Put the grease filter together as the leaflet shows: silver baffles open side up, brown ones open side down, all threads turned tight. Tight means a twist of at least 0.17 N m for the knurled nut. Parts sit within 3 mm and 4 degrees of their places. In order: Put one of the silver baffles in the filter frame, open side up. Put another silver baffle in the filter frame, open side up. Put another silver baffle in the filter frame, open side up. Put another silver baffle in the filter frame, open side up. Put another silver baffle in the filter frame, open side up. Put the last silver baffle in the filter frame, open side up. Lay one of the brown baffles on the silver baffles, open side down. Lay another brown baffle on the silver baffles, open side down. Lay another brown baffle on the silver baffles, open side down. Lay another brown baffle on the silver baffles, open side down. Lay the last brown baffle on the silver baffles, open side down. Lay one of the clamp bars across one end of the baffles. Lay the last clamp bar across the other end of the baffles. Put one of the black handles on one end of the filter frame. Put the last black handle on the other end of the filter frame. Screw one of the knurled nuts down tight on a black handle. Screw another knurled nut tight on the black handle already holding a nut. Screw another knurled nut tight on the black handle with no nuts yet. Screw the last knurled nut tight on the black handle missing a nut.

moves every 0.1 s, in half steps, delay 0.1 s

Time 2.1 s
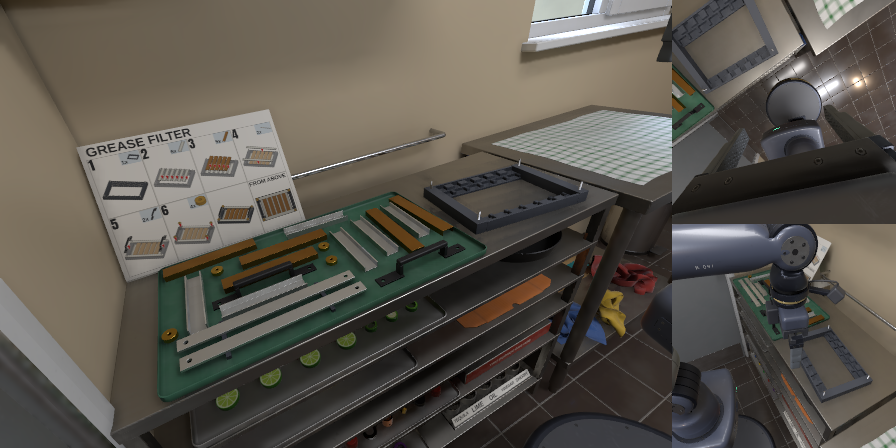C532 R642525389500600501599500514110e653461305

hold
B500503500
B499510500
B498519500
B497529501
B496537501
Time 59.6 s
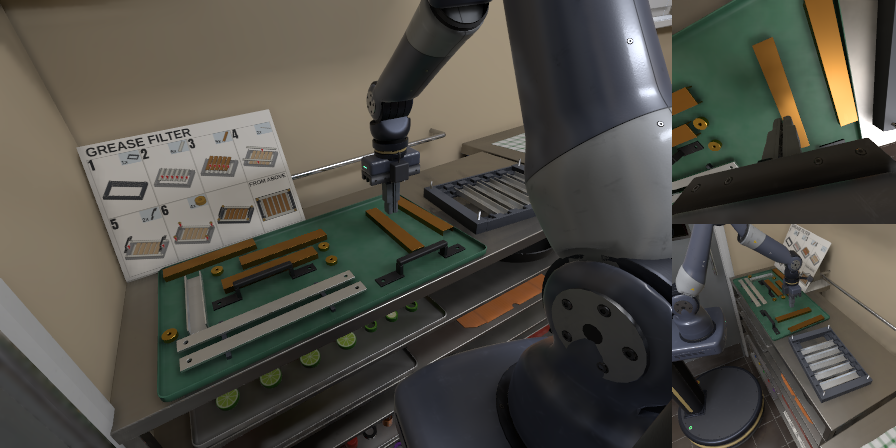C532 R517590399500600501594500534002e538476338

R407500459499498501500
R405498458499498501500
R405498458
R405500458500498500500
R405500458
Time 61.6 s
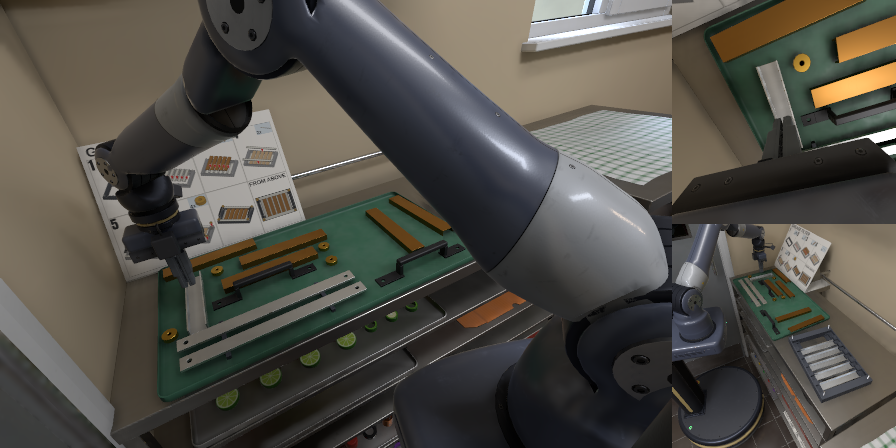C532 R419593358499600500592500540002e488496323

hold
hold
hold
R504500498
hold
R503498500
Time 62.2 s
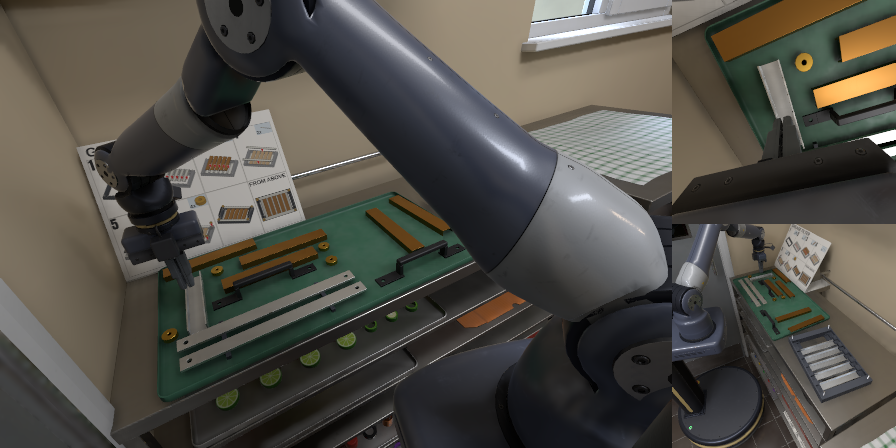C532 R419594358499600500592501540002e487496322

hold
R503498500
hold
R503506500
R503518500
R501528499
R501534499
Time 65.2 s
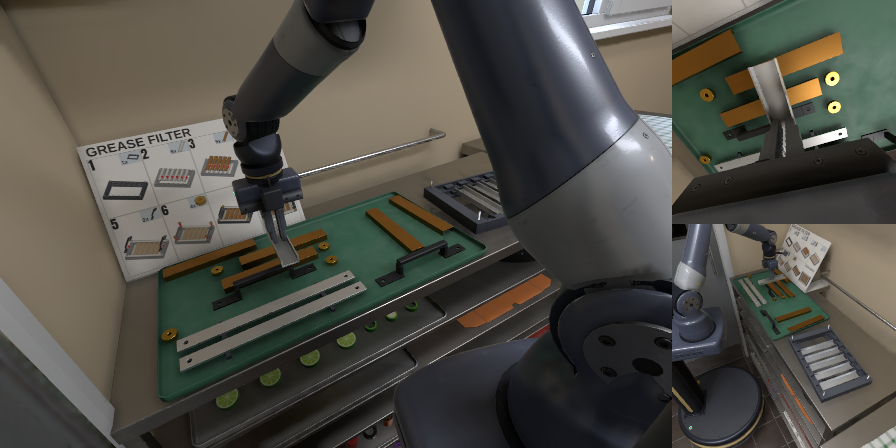C532 R464585377498600502593501538007e514478326

R600498542
R602498540503502500500
R603498542503504500500
R600498542
R602498543
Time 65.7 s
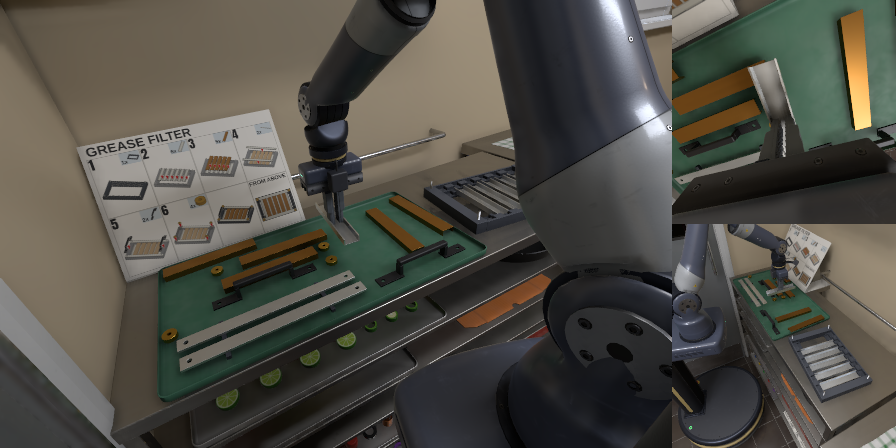C532 R492585389498600504593501536007e527474330

R603498542503502500500
R602498540
R603498542501502499500
R602500543501502499500
R599500543503502500500
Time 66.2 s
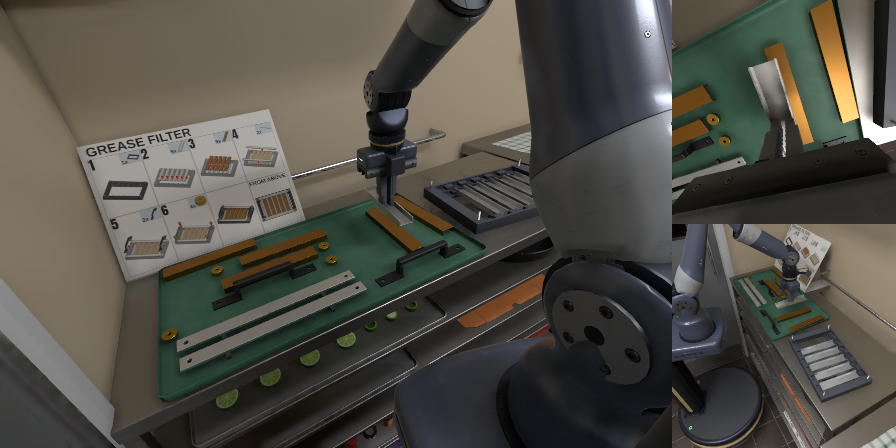C532 R520585401498600505594500534007e539474334

R602498543
R603498542500502500500
R599500540501504499500
R593504538
R590510538503502500500
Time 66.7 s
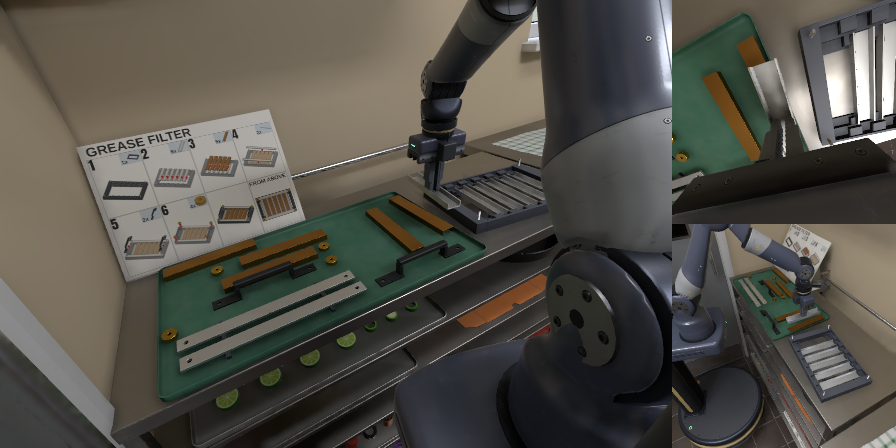C532 R548585413498600506595500532007e551477341

R585522535
R572534531
R547542520
R527544509501502499500
R509524503
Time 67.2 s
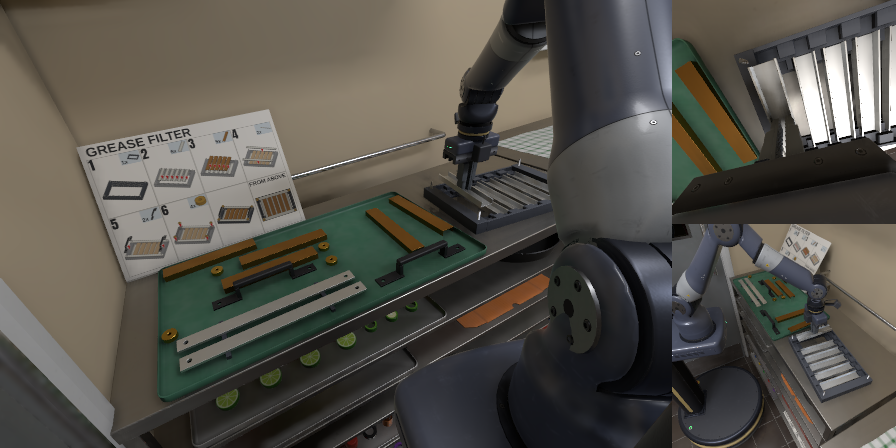C532 R569593422498600506595500531007e560485350

R503506500
hold
hold
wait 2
R497498497
hold
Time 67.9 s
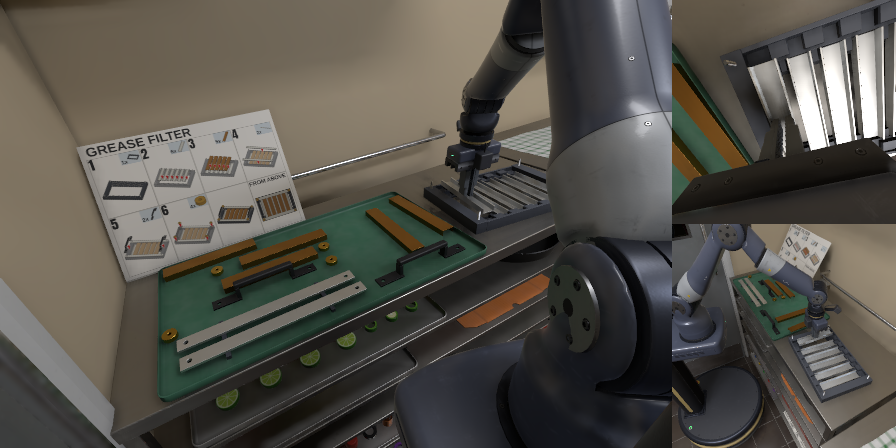C532 R570596423498600507595500530007e561487352

hold
hold
R500506497
R500516497
R501518499
R501516499
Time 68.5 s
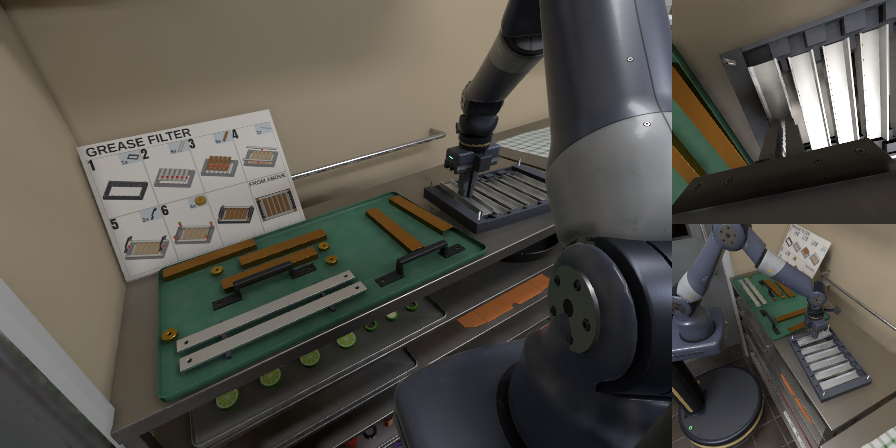C532 R569598423498600507595500530007e561487352

R501512496
R500510494499500501500
R501512496493500499500
R501512499487500496500
hold
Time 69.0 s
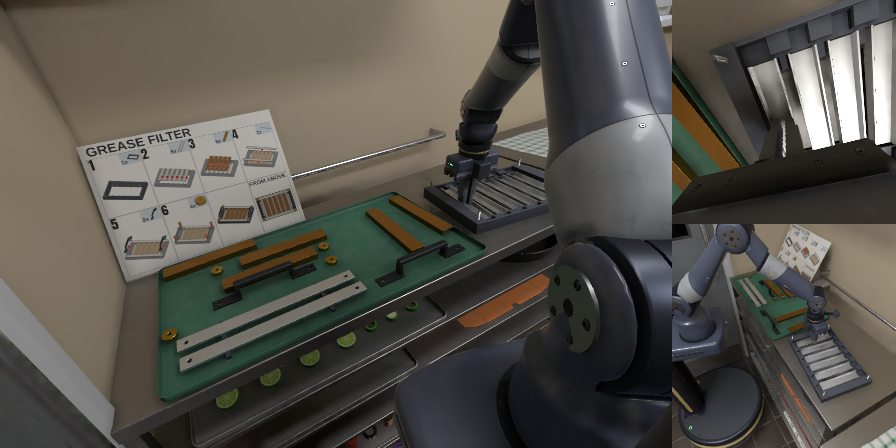C532 R570602422498600505595500530007e561490355

hold
R500500497500500500500
hold
R500500500500500500497
hold
hold
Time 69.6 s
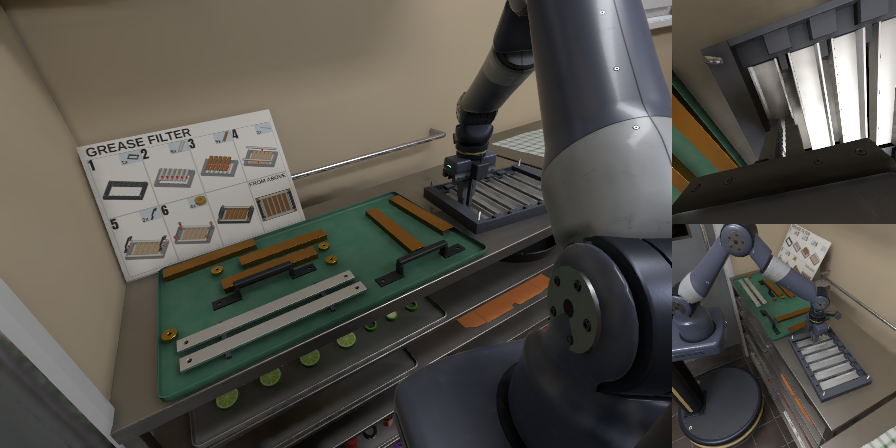C532 R570603422500600501595500530006e561492356

R500498497500500500506
hold
hold
hold
hold
R501478499
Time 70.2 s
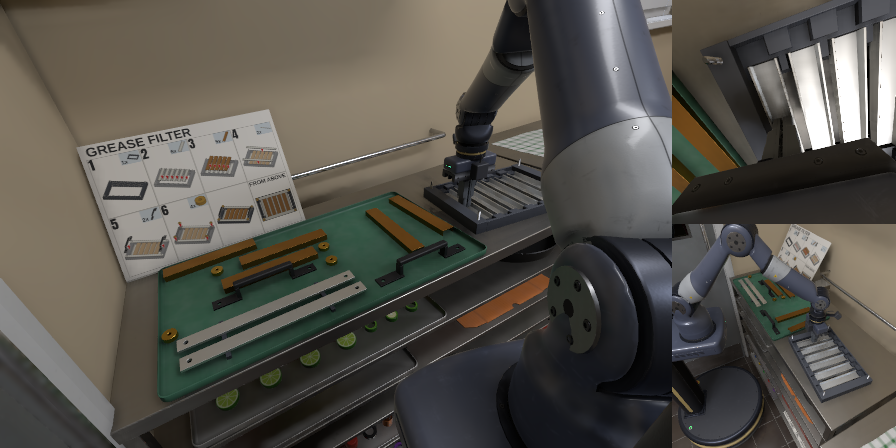C532 R569604422500600500595500530002e561492357

R497456497
R481440488
R461436480500498500500
R437454468500496500500
R421482459500496500539
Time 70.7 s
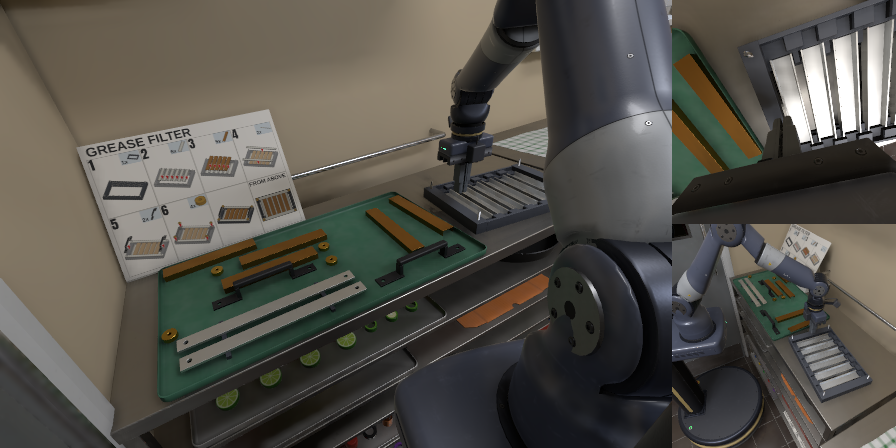C532 R564591420500600501595500531002e558485350

R411496455500494500500
R411498455500494500500
R409498454500494500500
R414498455
R415500456500496503500
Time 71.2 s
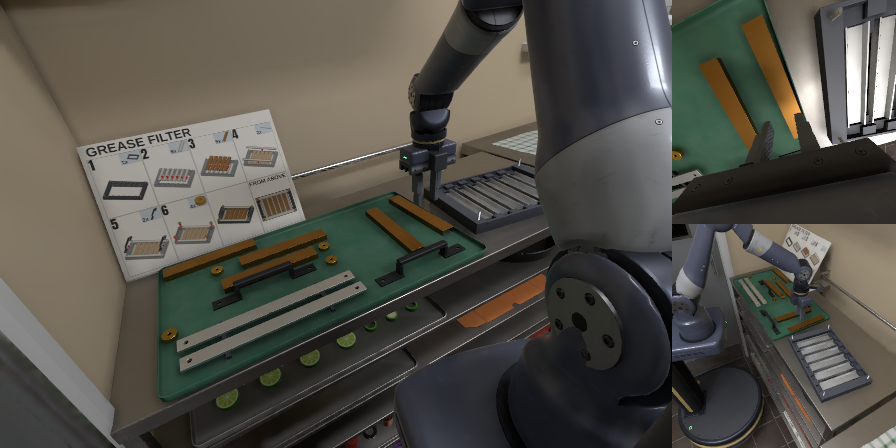C532 R536590406500600501593499536041e545477341

R419504460500494503500
R441514469
R464522480500498500500
R486516492
hold
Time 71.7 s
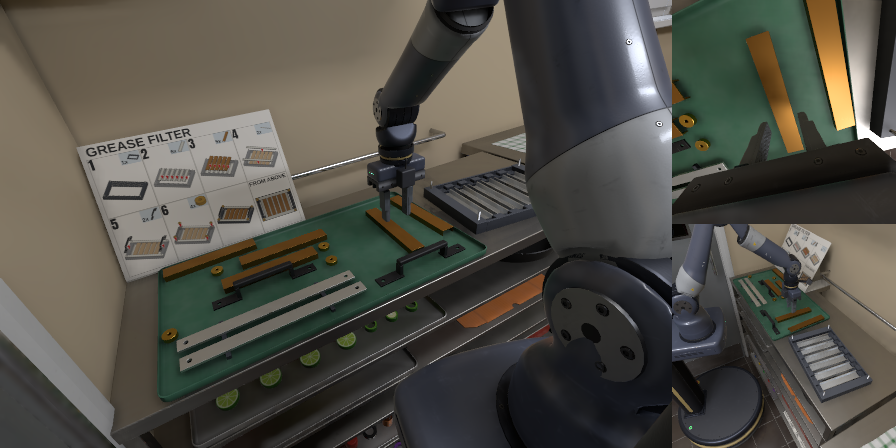C532 R522593400500600501592500539041e538477339

hold
hold
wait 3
R503500500
hold
hold
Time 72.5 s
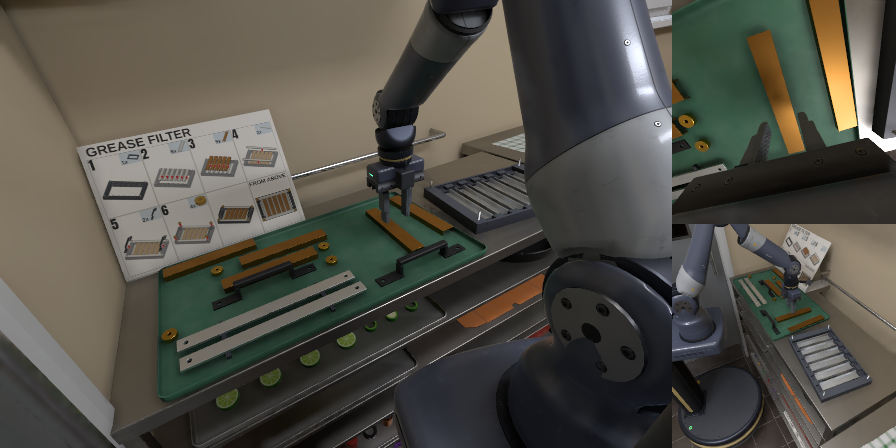C532 R522594400500600501592500539041e538477339

R501498499
R501500499
R501512499
R501524499
R501532499
R501536499
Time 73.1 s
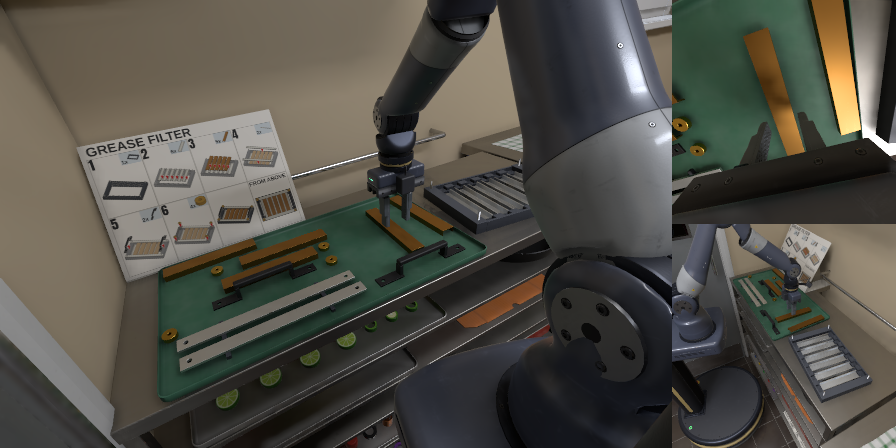C532 R522597400500600501592500539041e538478341

R500532500
R501524499
R501512499
hold
hold
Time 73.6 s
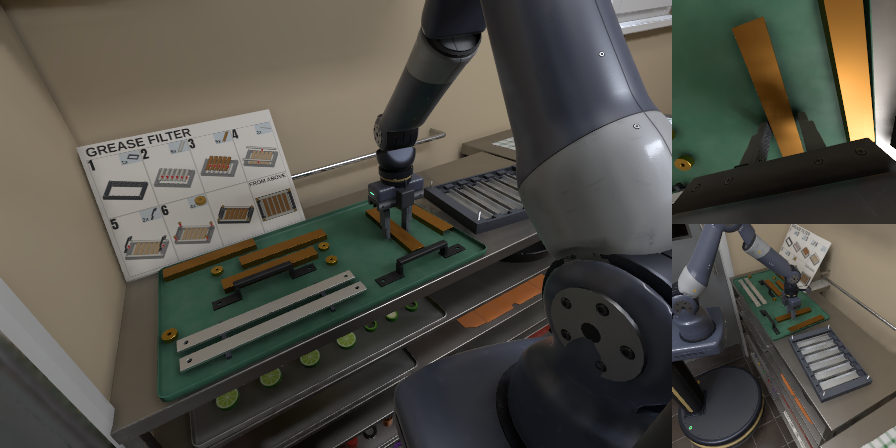C532 R522604400500600501592500539041e537482345

R501498499500500500478
hold
hold
hold
hold
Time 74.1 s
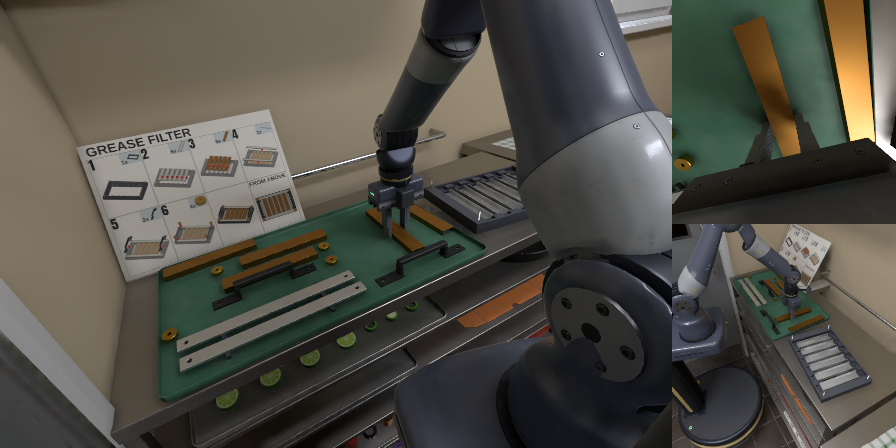C532 R522604400500600501592500539031e537482345

hold
R503478500
R511456502
R534438510
R557432518501502501500
R577448526
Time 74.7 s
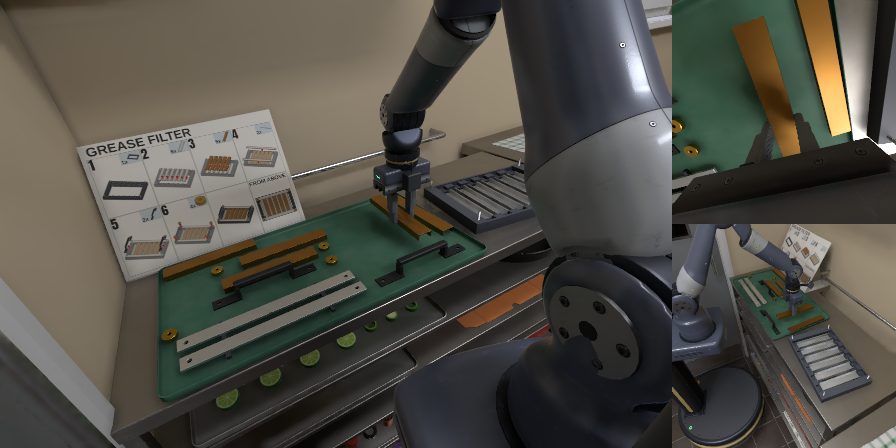C532 R527594402499600501592500539031e540478341

R592468531500502500500
R599484535500502500500
R602494535503504500500
R600498533
R597498533503502500500
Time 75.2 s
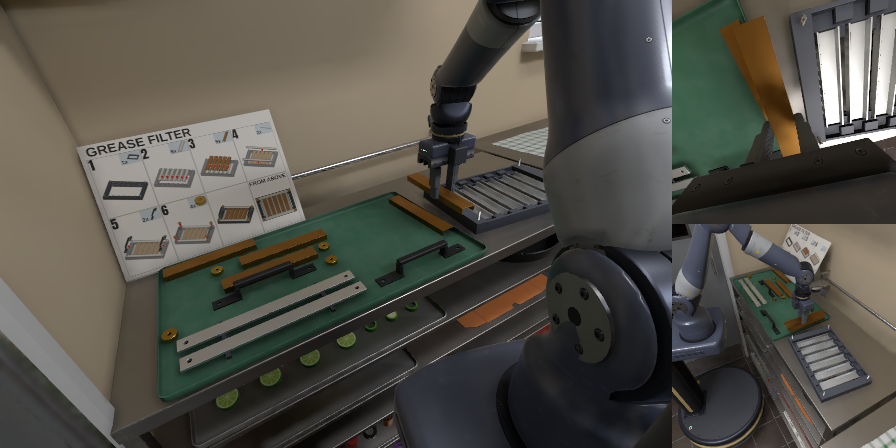C532 R556587412498600502593501536031e554478342

R597500533
R599500535501504499500
R599500535503504500500
R600498533503502500500
R599498532503502500500
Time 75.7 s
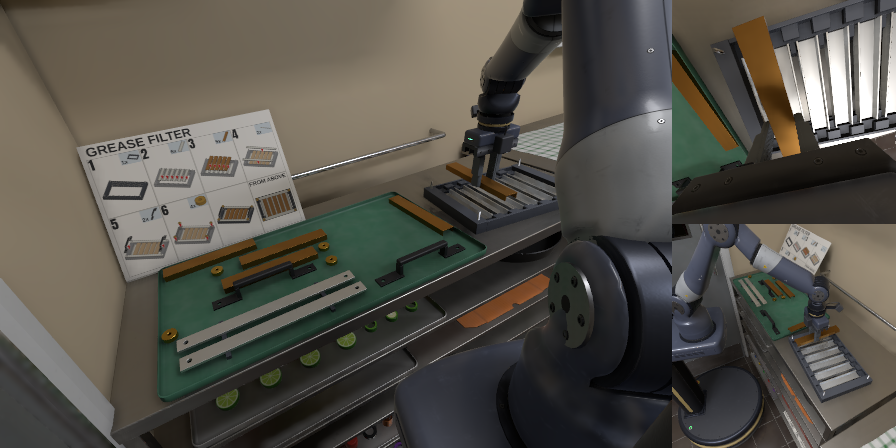C532 R581588421498600504594501534031e564483348

R599498535503504500500
R595500534
R593504532501502499500
R585512530503502500500
R577520526503502500500
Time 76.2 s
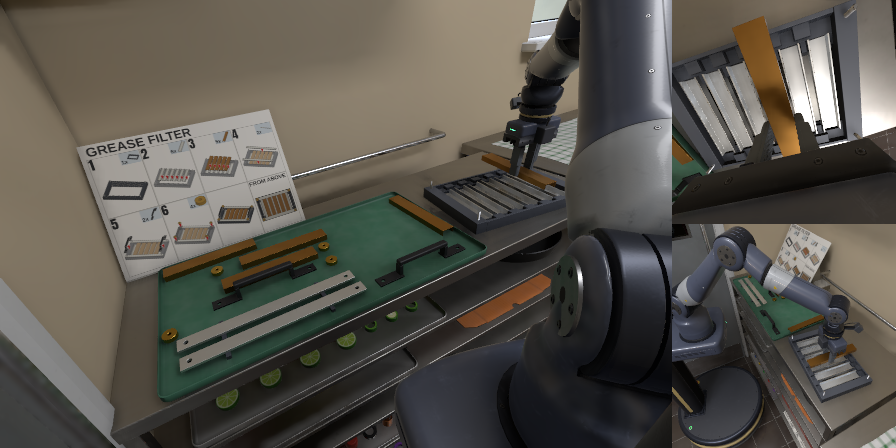C532 R609589431498600505595500532031e580497356

R557528518501502499500
R536532512501502499500
R513520504
hold
hold
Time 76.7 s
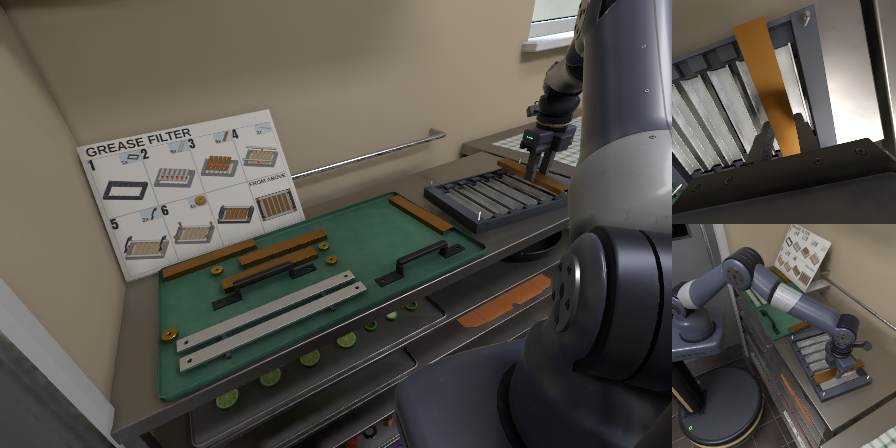C532 R618595434498600506595500531031e586505359

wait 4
R497498497
hold
hold
hold
R500506497
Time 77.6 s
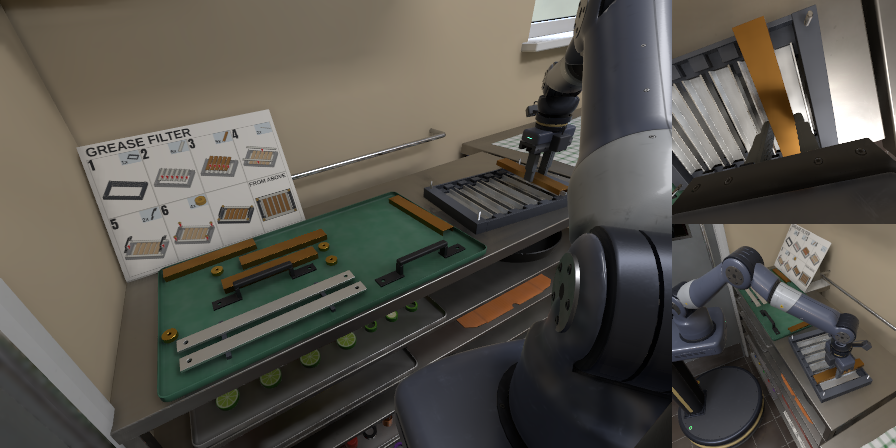C532 R618595434498600506595500531031e585505359

R500516497
R501518496
R501514496
R501512496496500499500
R500514497490500496500
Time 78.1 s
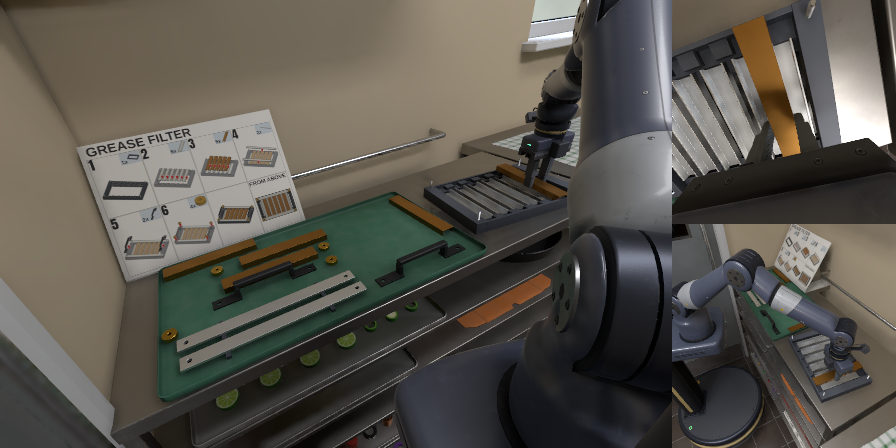C532 R618599434498600505595500531031e586506360

hold
R500502497499500499500
hold
hold
R499498499500500500510
hold
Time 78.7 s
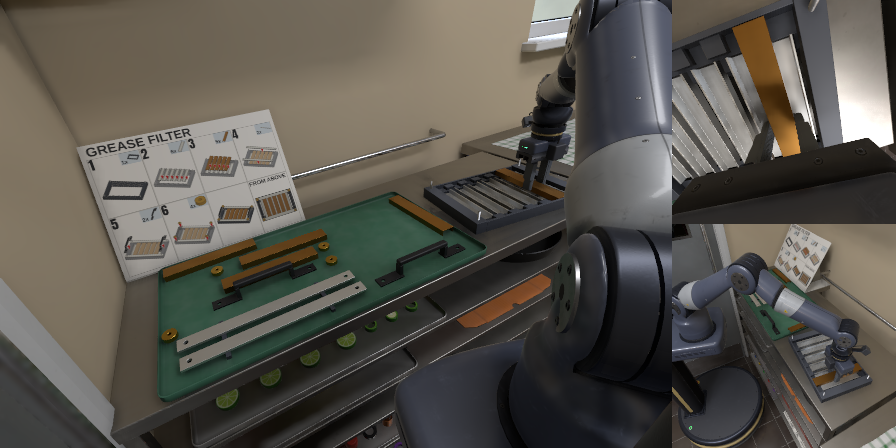C532 R618601434500600501595500531034e586509362

hold
R500498497
hold
R500498497500500500492
hold
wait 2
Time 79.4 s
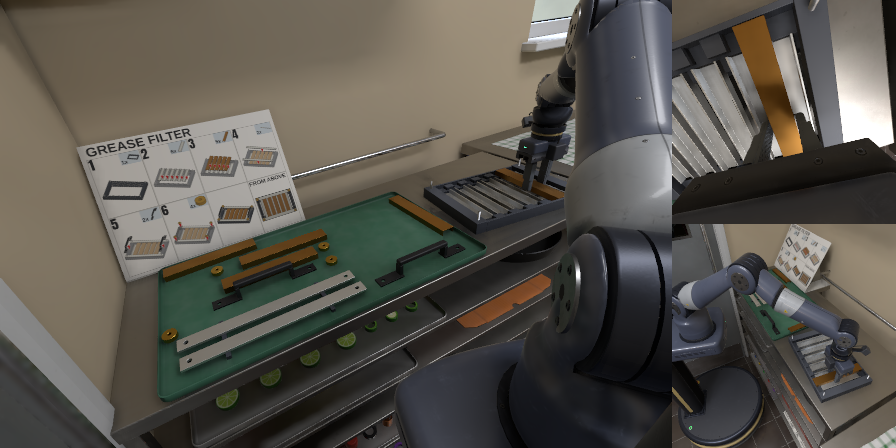C532 R618601433500600501595500531033e586509362

hold
R499476499
R491454497500502500500
R464444491500508500500
R433448481500516500500
R409466475500522500500
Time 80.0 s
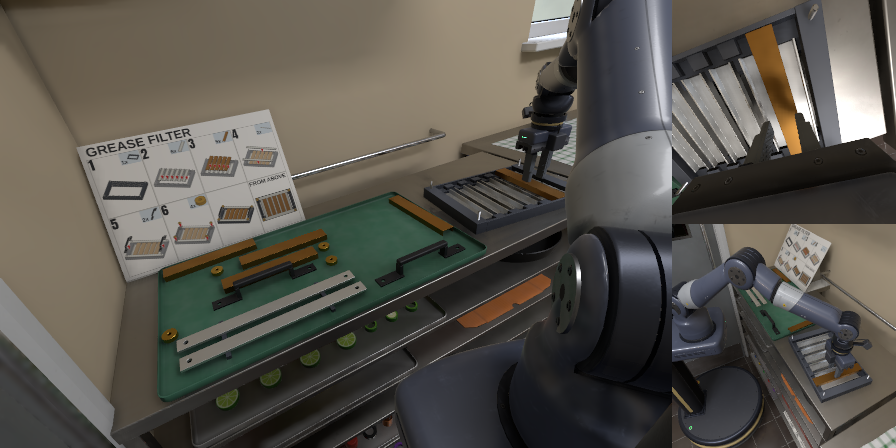C532 R615594433500600501596500528033e583504360

R400488472500526500508
R396498471500526500500
R393498468500528500500
R396498471499528501500
R396498471499526501500
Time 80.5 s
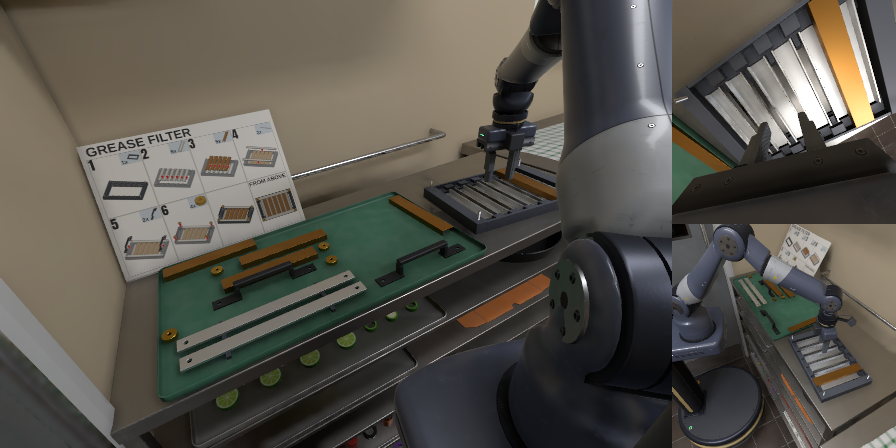C532 R584590425501600501600499501041e566488352

R397500472500526500500
R397498472500526500500
R396498471499526501500
R396498471499526501500
R397498472501526501500
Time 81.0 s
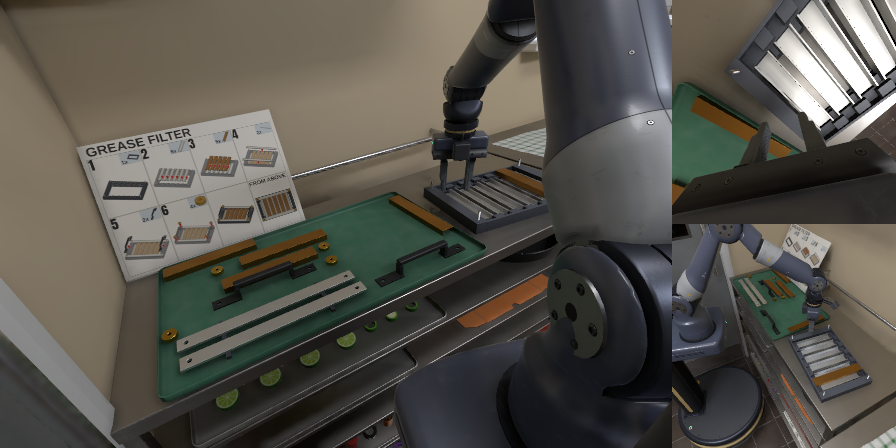C532 R558590418501600500598499479041e555483348

R394498472501528501500
R399500471499526501500
R396500471499526501500
R396498474501526501500
R399498474501526501500
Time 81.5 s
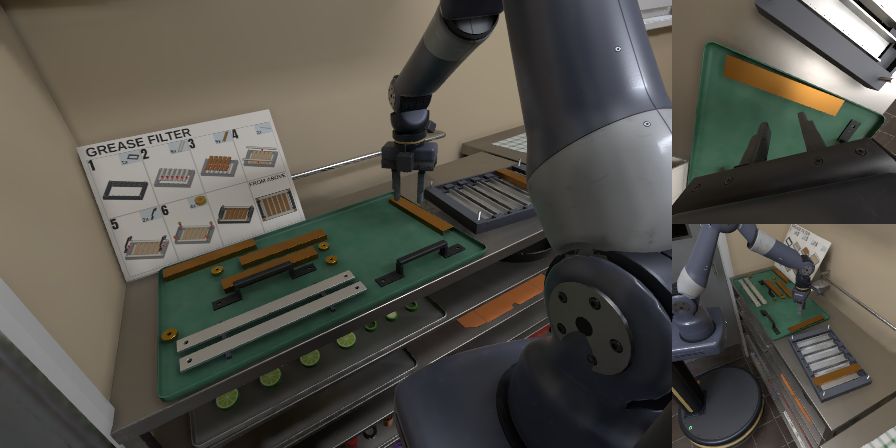C532 R529590411500600500589500455041e541480344

R397498472499528501500
R397498472499528501500
R399498474500526500500
R397498472501526501500
R396500471501526501500
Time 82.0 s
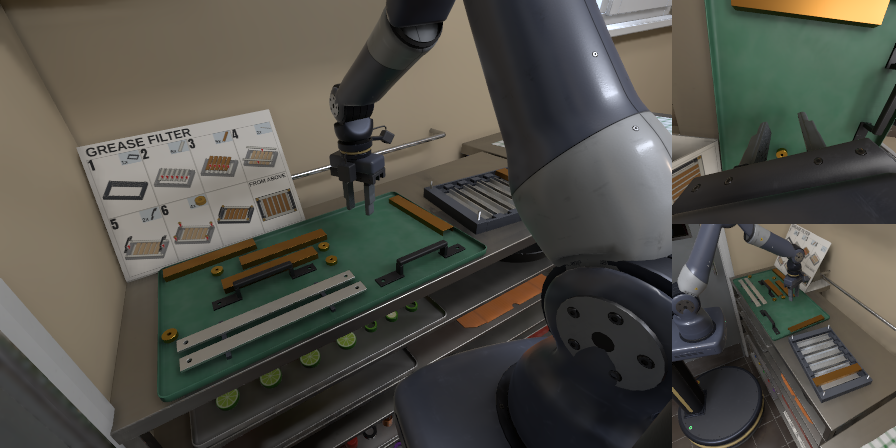C532 R500590404500600500575500434041e528481341

R399500474499526501500
R400498475499526501500
R399498474501526501500
R399500474501526501500
R407504473501524501500
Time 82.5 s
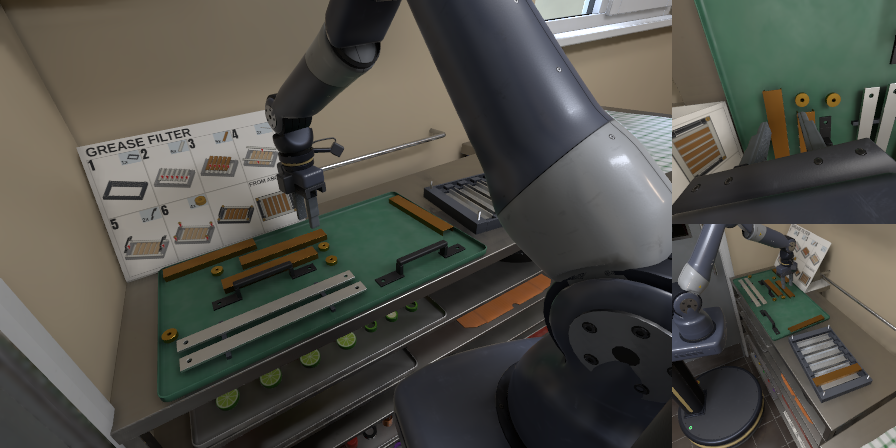C532 R471590396500600501556501417041e514485339

R430514481501518501500
R459520489499512501500
R483514495499506501500
hold
hold
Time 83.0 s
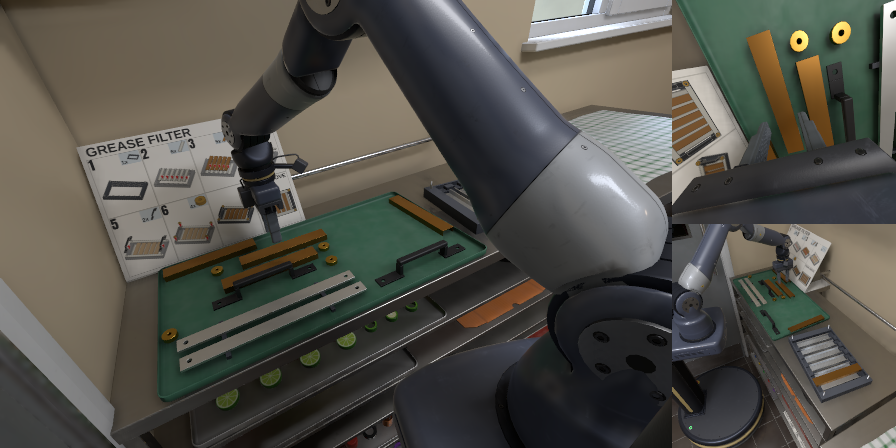C532 R454593392500600500543500409041e505492339

hold
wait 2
R504500498
R506500500
hold
hold
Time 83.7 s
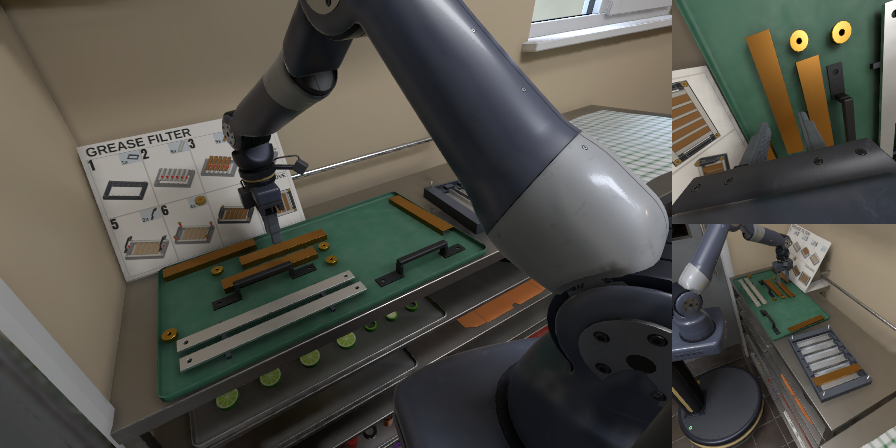C532 R454594392500600500543501410041e505491339

hold
R501510499
R501524499
R501534499
R501534499
R501532499
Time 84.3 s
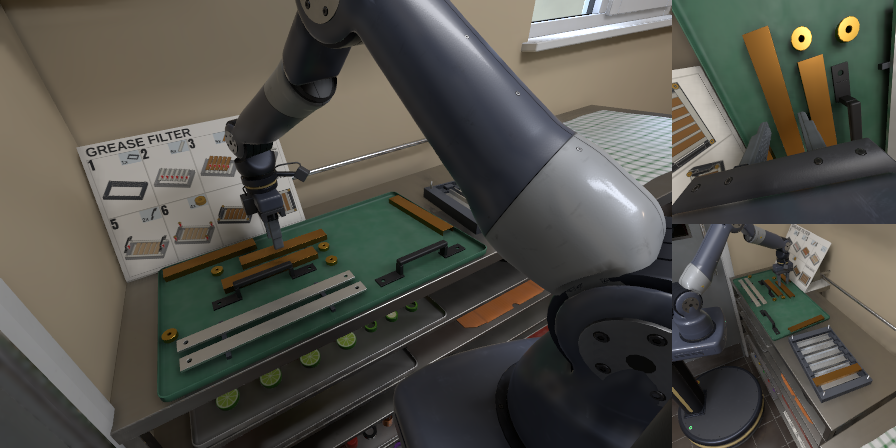C532 R454598392500600500543501410041e504494340

R501522499
R503512497
hold
hold
R503498500500500500478
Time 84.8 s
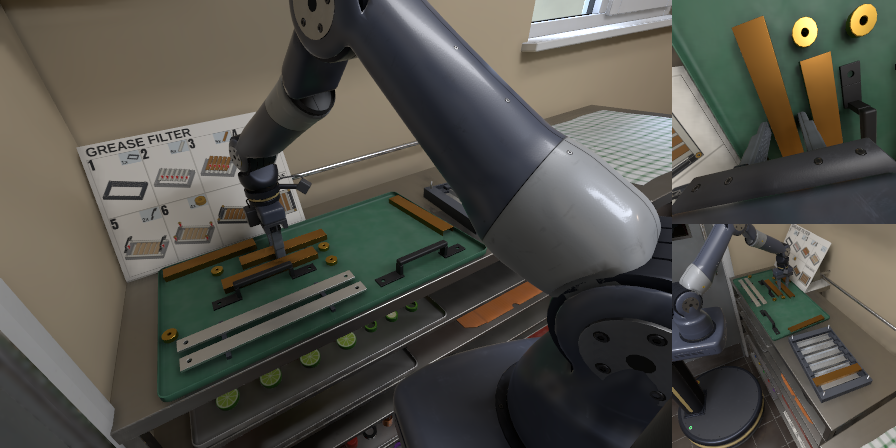C532 R454604392500600500543501410041e502496341

hold
hold
hold
hold
hold
R504476498
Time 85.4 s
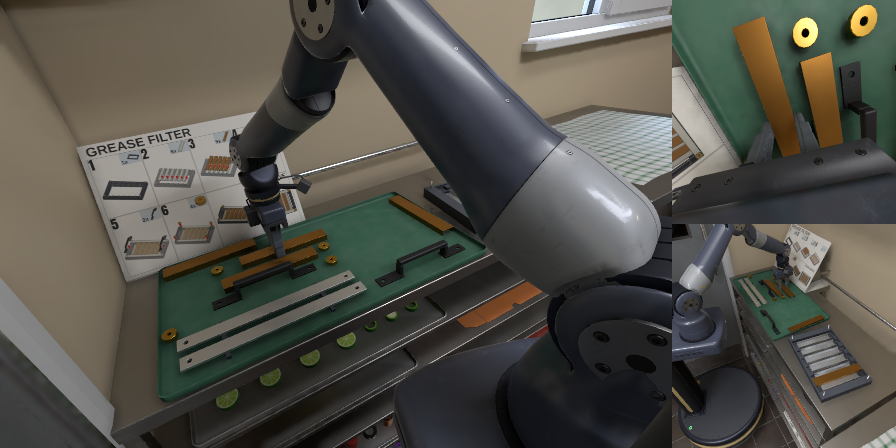C532 R454604392500600500543500410031e502496342

R513454501501498501500
R534438507501490501500
R560432512500484500500
R581446518499480499500
R593468521500476497500
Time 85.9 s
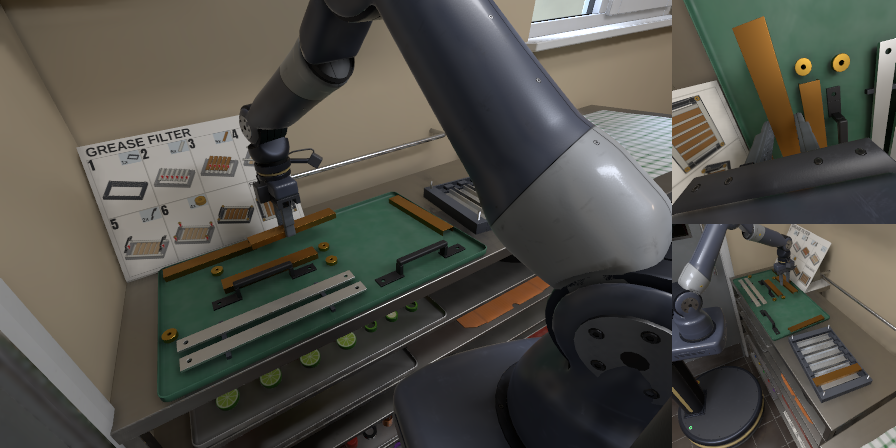C532 R464590395499600501550501414031e509488339

R601484523500472497500
R603492522501472499500
R601496523501474499500
R601498523501474499500
R606498525501472499500
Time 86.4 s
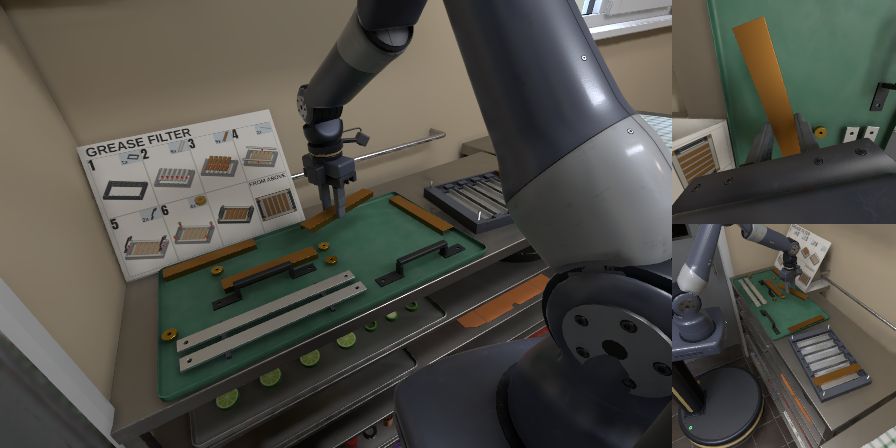C532 R491588401500600501571501429031e523481339

R604498523501472499500
R600498522500474497500
R601498523500474497500
R604498523501472499500
R601498523503472500500
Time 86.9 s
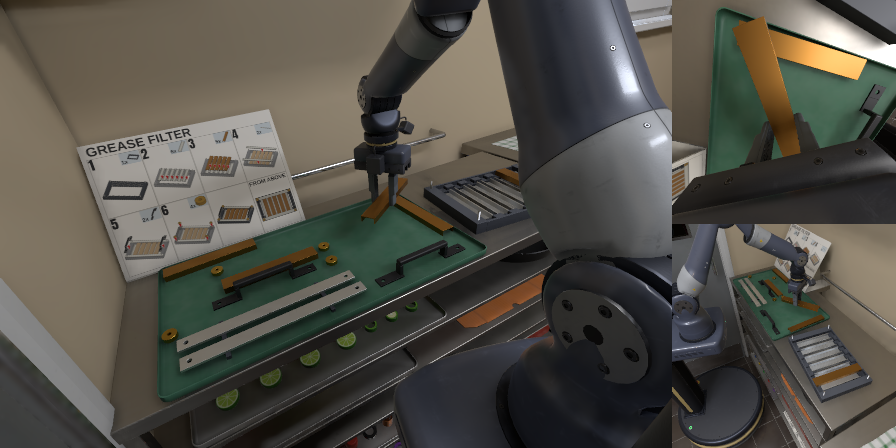C532 R520588409501600502587500450031e536479341

R600498525501472499500
R603498525501472499500
R598498524501474499500
R601498523501474499500
R601500523501472499500
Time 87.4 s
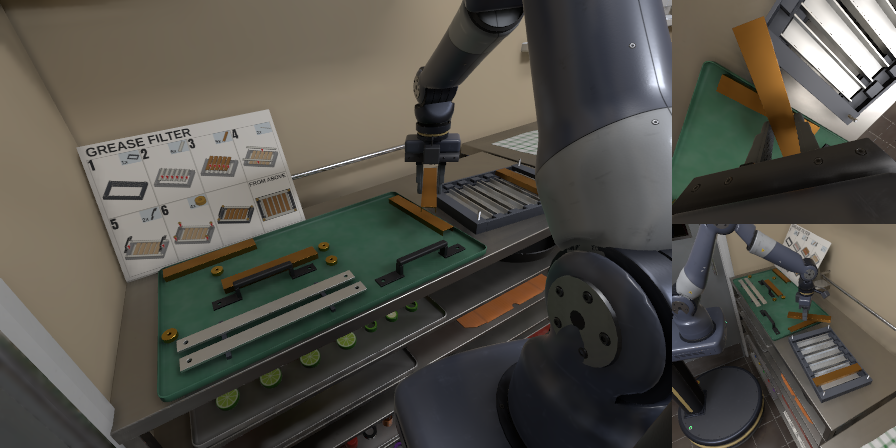C532 R548588416501600504597500475031e549479344

R601500523501472499500
R603498525501472499500
R598498524503474500500
R598498524503474500500
R601498523501474499500
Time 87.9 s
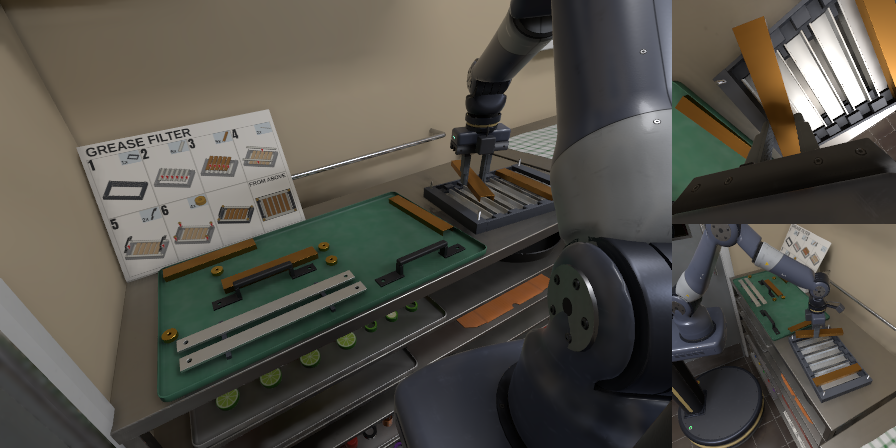C532 R576588423500600505600500501031e561483348

R597500522501474499500
R591504522503474500500
R584512521501476501500
R578520519500480500500
R558528514501486499500
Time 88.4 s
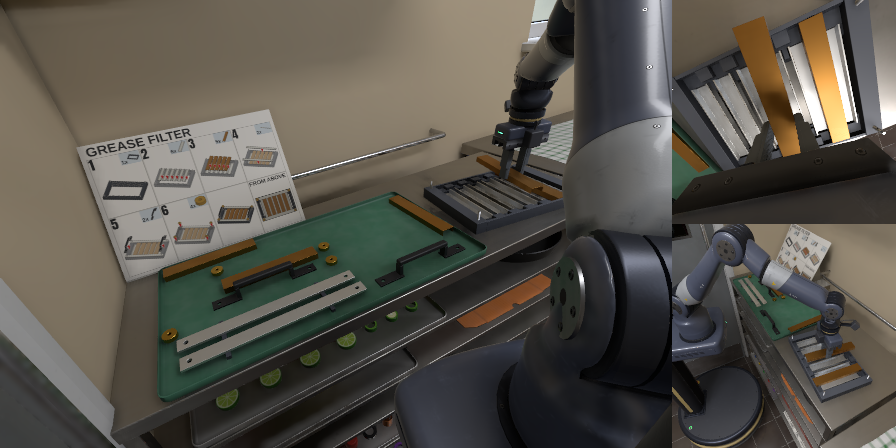C532 R601590429498600506597500525031e575492354

R534532507501490499500
R514520502
hold
hold
hold
